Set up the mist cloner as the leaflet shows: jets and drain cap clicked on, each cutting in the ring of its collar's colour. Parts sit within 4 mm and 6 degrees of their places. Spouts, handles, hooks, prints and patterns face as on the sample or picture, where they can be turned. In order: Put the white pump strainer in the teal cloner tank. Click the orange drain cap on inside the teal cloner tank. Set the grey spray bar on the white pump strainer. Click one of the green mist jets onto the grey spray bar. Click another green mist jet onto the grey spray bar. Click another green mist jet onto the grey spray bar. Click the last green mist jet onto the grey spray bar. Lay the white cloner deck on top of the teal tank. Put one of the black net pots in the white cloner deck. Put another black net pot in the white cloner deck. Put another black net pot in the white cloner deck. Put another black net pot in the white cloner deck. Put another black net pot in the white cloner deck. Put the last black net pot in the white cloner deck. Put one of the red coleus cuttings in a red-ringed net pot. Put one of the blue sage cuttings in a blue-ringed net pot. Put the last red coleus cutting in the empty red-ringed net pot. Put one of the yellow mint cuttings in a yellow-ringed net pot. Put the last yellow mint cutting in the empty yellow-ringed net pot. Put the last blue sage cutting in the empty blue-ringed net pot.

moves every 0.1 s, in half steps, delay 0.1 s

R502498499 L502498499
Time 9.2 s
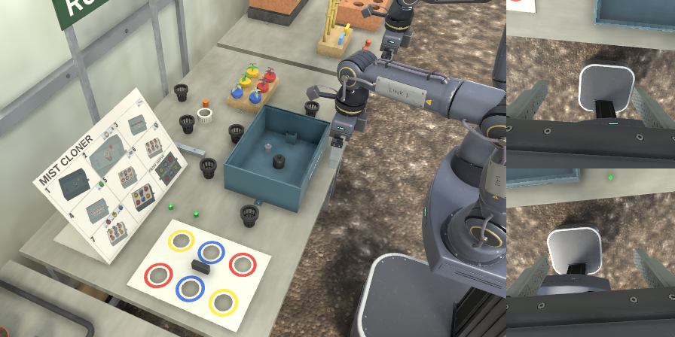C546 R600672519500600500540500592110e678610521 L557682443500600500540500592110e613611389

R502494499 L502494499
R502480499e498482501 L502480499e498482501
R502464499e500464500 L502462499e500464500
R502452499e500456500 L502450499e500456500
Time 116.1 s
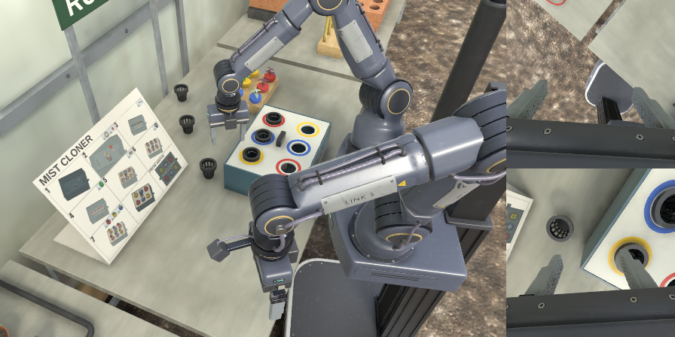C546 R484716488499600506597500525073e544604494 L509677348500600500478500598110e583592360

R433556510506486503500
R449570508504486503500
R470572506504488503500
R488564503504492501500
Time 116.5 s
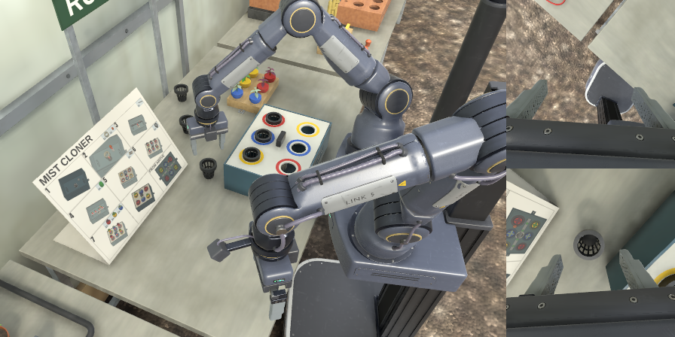C546 R470729490497599510594500535073e531616491 L509677348500600500478500598110e583592360

R498536502502496502500
hold
hold
hold
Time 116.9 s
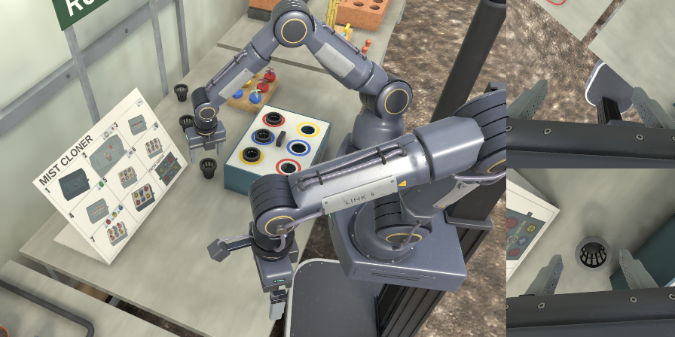C546 R469736490496599511593500537073e526621489 L509677348500600500478500598110e583592360

R506516499
R508532497
R508536499
R504528500500500500478
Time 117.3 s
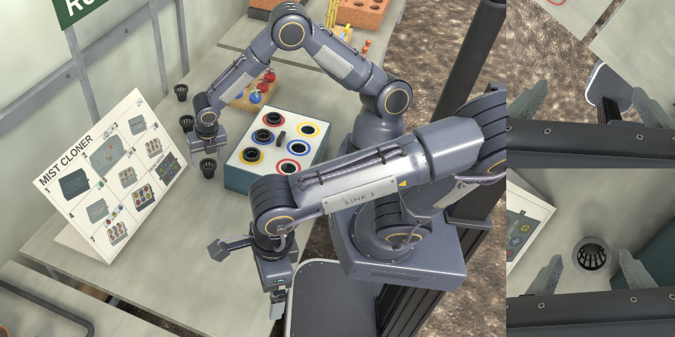C546 R470740489496599511593500537073e525623489 L509677348500600500478500598110e583592360

R502516500
R502506500
R502500502
hold
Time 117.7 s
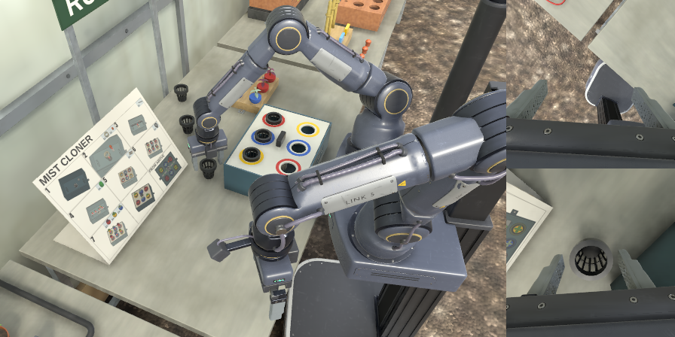C546 R470744489496599511593500537070e523626488 L509677348500600500478500598110e583592360

hold
R502498500500500500497
hold
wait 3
R502466502
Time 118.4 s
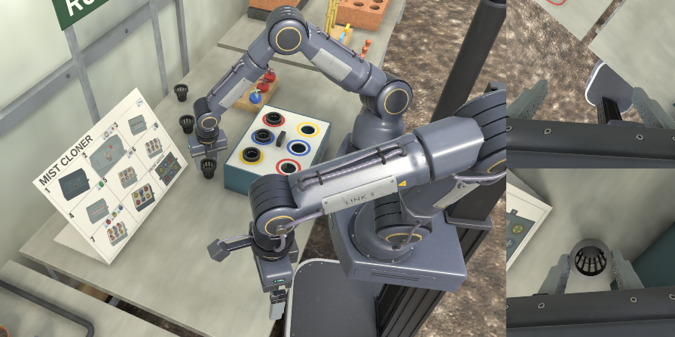C546 R470744489496599511593500537053e523626488 L509677348500600500478500598110e583592360

R502428502
R504406500e540448517
R508398497
R517402492
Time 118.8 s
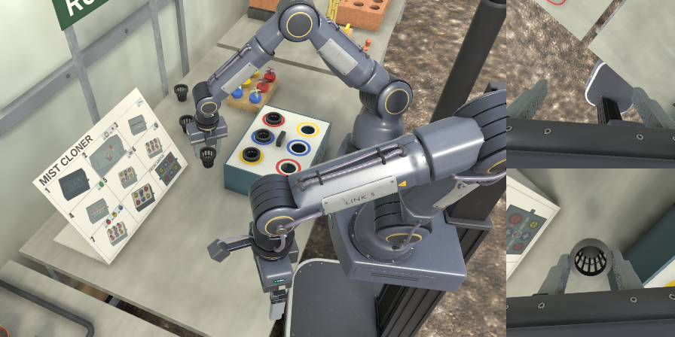C546 R471728489496599511593500537053e529618490 L509677348500600500478500598110e583592360

R530410484
R560436479
R586460475
R598476476
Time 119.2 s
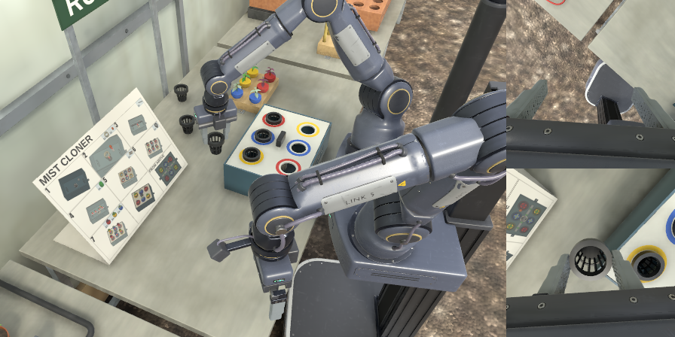C546 R480712485496599511593500537053e541606491 L509677348500600500478500598110e583593360

R602484477
R602488479
R602488479
R604486477
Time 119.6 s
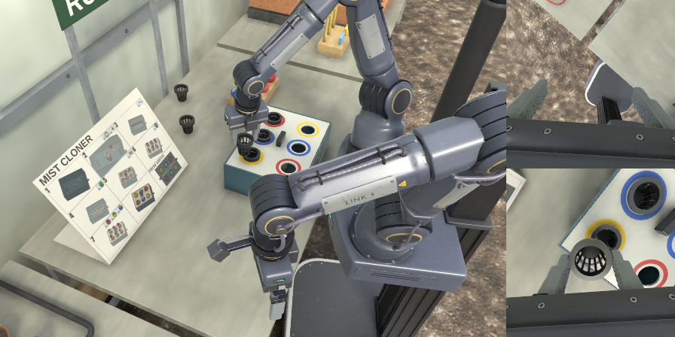C546 R501708480495599511593500537053e556597491 L509677348500600500478500598110e583593360

R602488477
R600496480
R598508480
R575528485
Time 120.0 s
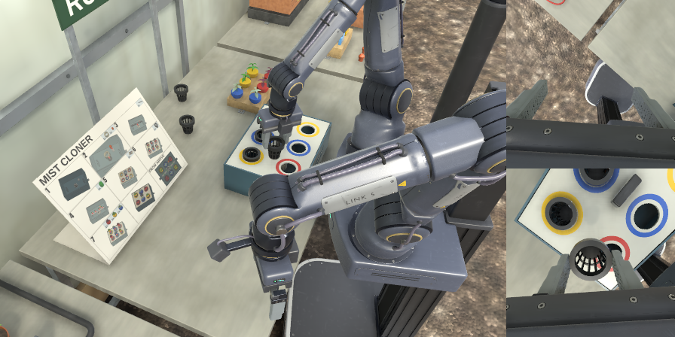C546 R523707475495599511593500537053e570591494 L509677348500600500478500598110e583593360

R549542490
R524530495
hold
R502500502498500500500
